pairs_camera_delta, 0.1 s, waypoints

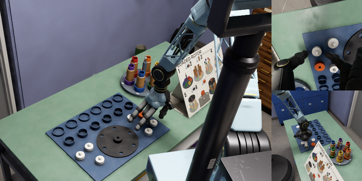R 93 132 1600, -10 78 62, -83 28 -49, 56, tips 0 -41 176, 30 125 157, 0 38 178, -30 125 157. Camera 2007, 10 -78 -62

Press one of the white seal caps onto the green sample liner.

position x=-3 y=+18 z=+15 rotation rx=+0.0 ry=+0.2 rz=+0.1 grip=-14 thumb thumb_x=+0 thumb_y=+7 thumb_z=+0 index index_x=+0 index_y=+0 index_z=+0 middle middle_x=+0 middle_y=-7 middle_z=+0 ring ring_x=+0 ring_y=+0 ring_z=+0
